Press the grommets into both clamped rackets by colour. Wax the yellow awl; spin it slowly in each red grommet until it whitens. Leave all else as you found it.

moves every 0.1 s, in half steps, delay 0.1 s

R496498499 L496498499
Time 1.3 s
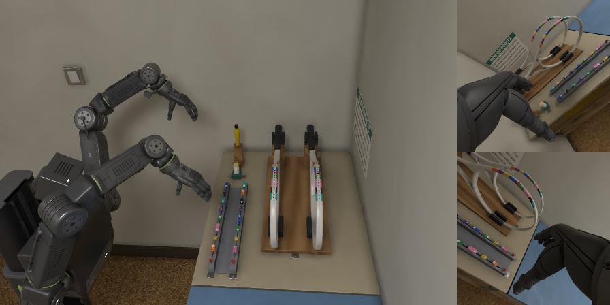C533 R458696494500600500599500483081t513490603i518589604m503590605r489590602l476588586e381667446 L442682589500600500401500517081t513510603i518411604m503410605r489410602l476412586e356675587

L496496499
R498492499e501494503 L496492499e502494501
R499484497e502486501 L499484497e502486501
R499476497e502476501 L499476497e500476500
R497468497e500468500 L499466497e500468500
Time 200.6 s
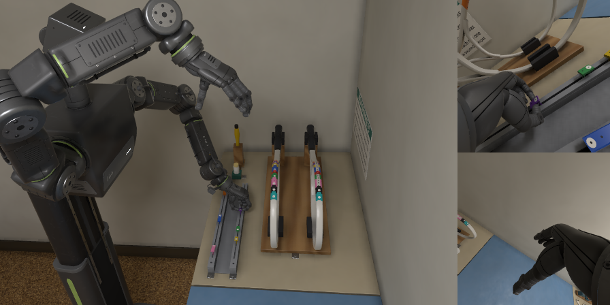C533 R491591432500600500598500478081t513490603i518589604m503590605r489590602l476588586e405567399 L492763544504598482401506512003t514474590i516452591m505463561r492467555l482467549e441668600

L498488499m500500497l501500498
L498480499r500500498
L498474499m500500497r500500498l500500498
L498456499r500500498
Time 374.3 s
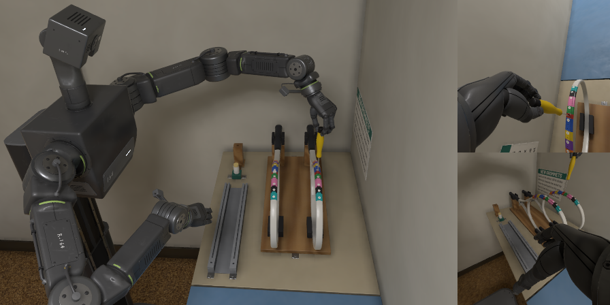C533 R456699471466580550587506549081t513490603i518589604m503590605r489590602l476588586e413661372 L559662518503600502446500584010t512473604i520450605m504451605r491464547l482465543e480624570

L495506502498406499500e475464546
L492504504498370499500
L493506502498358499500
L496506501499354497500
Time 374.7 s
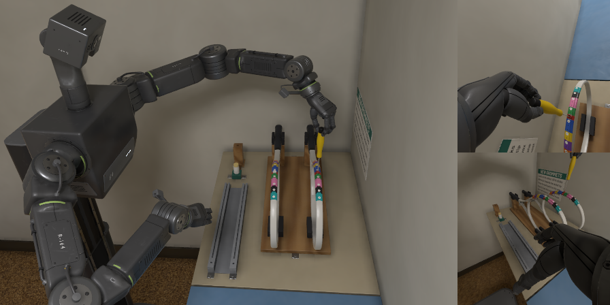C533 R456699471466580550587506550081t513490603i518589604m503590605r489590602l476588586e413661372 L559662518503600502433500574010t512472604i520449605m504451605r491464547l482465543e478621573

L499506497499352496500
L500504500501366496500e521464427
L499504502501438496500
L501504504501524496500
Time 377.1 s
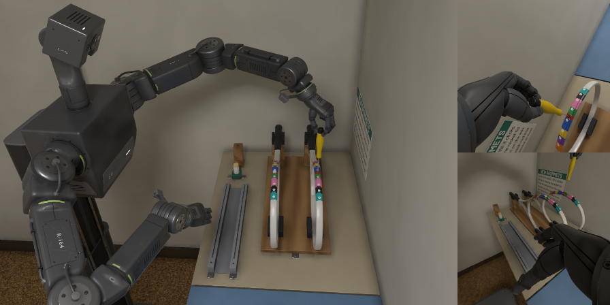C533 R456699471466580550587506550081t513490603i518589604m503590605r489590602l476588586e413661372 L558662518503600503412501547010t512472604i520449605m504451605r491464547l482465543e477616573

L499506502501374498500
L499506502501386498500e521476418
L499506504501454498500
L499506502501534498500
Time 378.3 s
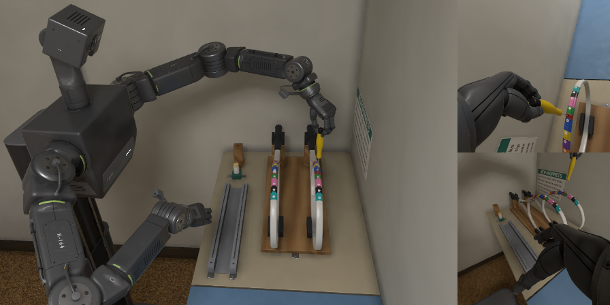C533 R456699471466580550587506549081t513490603i518589604m503590605r489590602l476588586e413661372 L558663518503600503439500579010t512472604i520449605m504451605r491464547l482465543e479621571

L495506502498406499500
L492506504500372500500
L493508502498358499500
L496508501499354497500
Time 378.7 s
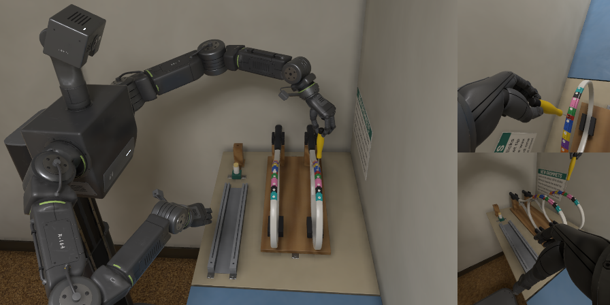C533 R456699471466580550587506550081t513490603i518589604m503590605r489590602l476588586e413661372 L558663518503600503420500561010t512472604i519449605m504451605r491464547l482465543e477617573

L500508500501350496500e516450421
L502506501501364496500e521464408
L501506503501438496500
L501506503501526496500
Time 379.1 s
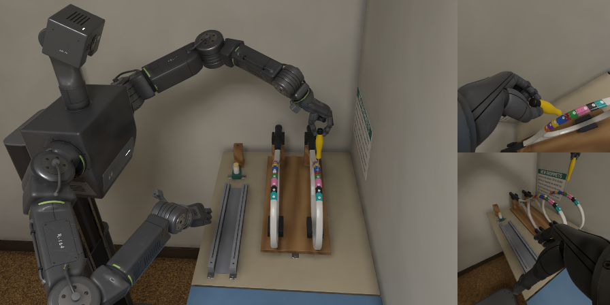C533 R456699471466580550587506550081t513490603i518589604m503590605r489590602l476588586e413661372 L558663518500600504401500488010t512473604i519450605m504451605r491464547l482465543e479608564

L498506506501596498500
L497506508500630500500e484542573
L499506508498644499500e491558559
L502506505497648497500
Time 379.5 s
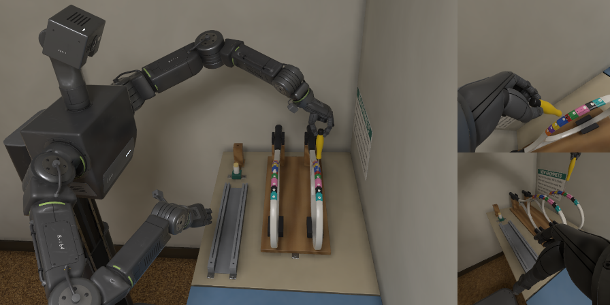C533 R456699470466580550587506549081t513490603i518589604m503590605r489590602l476588586e413661372 L558663517501600504401500514010t512472604i519449605m504451605r491464547l482465543e477610569

L506506502497648497500
L504506499495636496500
L502506501495562496500
L497506501497476497500e493490512
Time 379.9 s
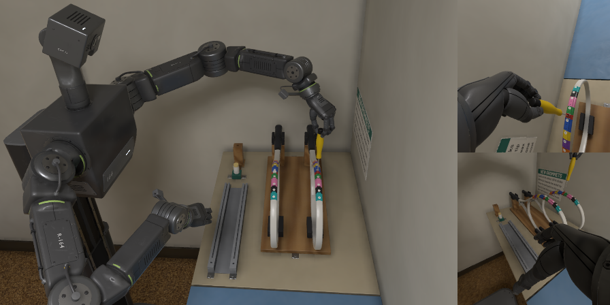C533 R456699471466580550587506549081t513490603i518589604m503590605r489590602l476588586e413661372 L558663518503600503432500573010t512472604i519449605m504451605r491464547l482465543e479621571

L495506502498406499500
L492506504498370499500
L493506502499358497500e490426479
L497508501499354497500
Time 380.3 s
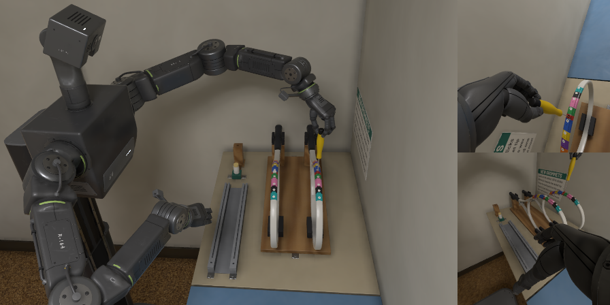C533 R456699471466580550587506550081t513490603i518589604m503590605r489590602l476588586e413661372 L558663518503600503426500568010t512472604i519449605m504451605r491464547l482465543e477617573

L500508500501352496500e516446416
L502506501501364496500e519464409
L501504503501438496500
L501506503501524498500
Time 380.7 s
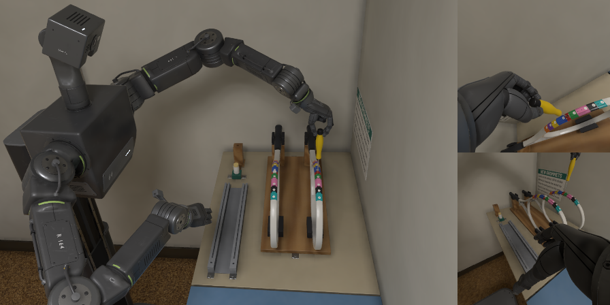C533 R456699471466580550587506550081t513490603i518589604m503590605r489590602l476588586e413661372 L558663518500600504400500497010t512473604i519450605m504451605r491464547l482465543e478607564

L499506504501596498500e485524563
L497508508500630500500
L499506508498644499500
L502506505497648497500
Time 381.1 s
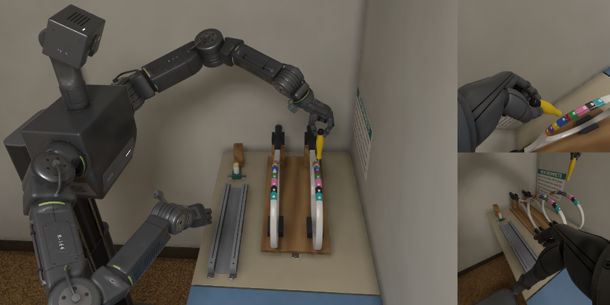C533 R456699470466580550587506550081t513490603i518589604m503590605r489590602l476588586e413661372 L558663517501600504401500514010t512473604i519450605m504451605r491464547l482465543e477609569

L506506502497650497500
L506506500495644496500
L502508501492608497500
L496508499492564497500
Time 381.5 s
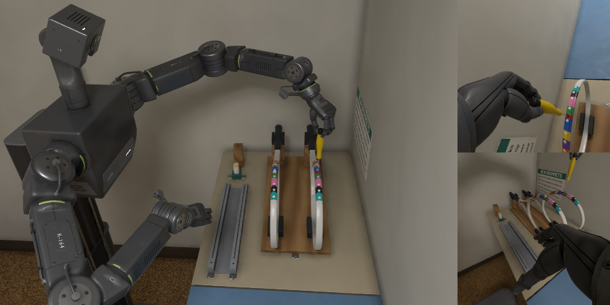C533 R456699471466580550587506549081t513490603i518589604m503590605r489590602l476588586e413661372 L559663518503600503439499580010t512473604i519449605m504451605r491464547l482465543e479620571

hold
hold
hold
hold
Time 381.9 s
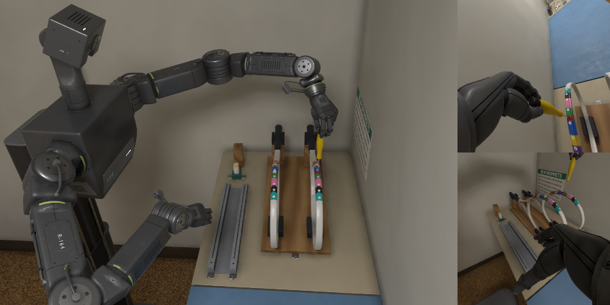C533 R456699471466580550587506550081t513490603i518589604m503590605r489590602l476588586e413661372 L558663517504600499463503593010t512472604i519449605m504451605r491464547l482465543e481624567

L501506503502464501500e490482522
L501506503502428501500
L499506504502396501500
L494506504500384500500
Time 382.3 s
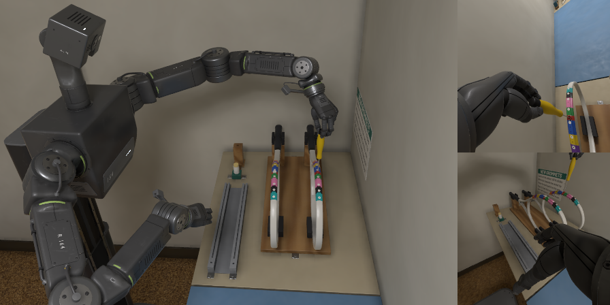C533 R456699470466580550587506550081t513490603i518589604m503590605r489590602l476588586e413661372 L559663518504600501451501587010t512472604i519449605m504451605r491464547l482465543e480622569

L493506502498380499500
L496506501499380497500e494434475
L498506499499380497500
L499506502501392496500e510466448
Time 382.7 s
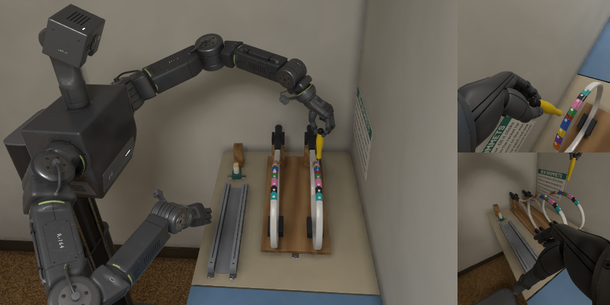C533 R456699471466580550587506550081t513490603i518589604m503590605r489590602l476588586e413661372 L558663518502600503409501541010t512472604i519450605m504451605r491464547l482465543e477613572

L499506502501458498500
L499506502501536498500
L499506504500600500500
L500506506498632499500
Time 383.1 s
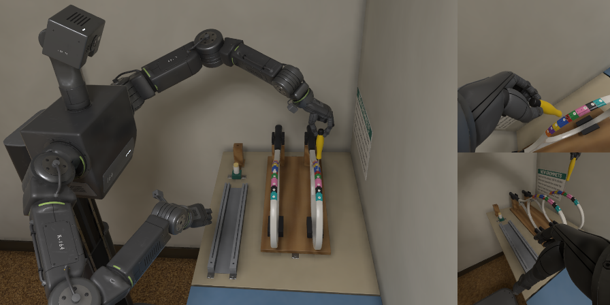C533 R456699470466580550587506550081t513490603i518589604m503590605r489590602l476588586e413661372 L558663517502600504400501505010t512472604i519450605m504451605r491464547l482465543e477609568

L502506507496644499500
L504506506495634496500
L504506501495560496500e508534495
L500506500497476497500
